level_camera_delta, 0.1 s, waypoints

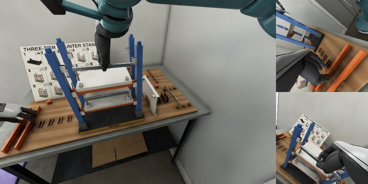R -97 143 307, -17 99 2, -28 -7 96, 1, tips 18 41 122, 24 57 124, 5 57 123. L -489 400 314, -9 94 33, -96 0 -27, 25, tips 15 -27 124, 21 -67 125, 4 -67 125. Base. Head -16 38. Camera 1279, 0 61 79, 100 0 0

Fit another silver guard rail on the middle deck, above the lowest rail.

R480517533501493502499t502521490i497489496m500490494 L500500500500500500499t500500500i501499500m500500500 B500500500 E502501
